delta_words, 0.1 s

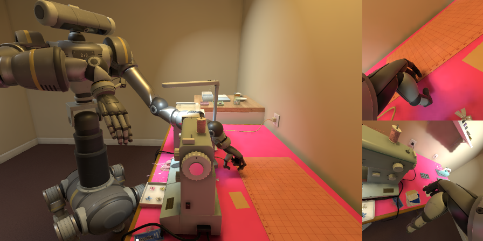R -173 197 523, 0 100 0, 66 0 -75, 81, tips 13 -10 103, 18 89 104, 3 90 105, -11 90 102, -24 88 86. L 227 466 775, -7 99 -12, -100 -6 5, 18, tips 14 -18 91, 14 -61 91, 5 -36 62, -8 -34 55, -18 -32 50. Camera 1246, 0 29 96, 100 1 0

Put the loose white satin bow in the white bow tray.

R right 0 L left 2 up 9 near 3 tipaway 3 cw 8 tipleft 1 close 1t500500501i499501500m500500501r500500500l500500499
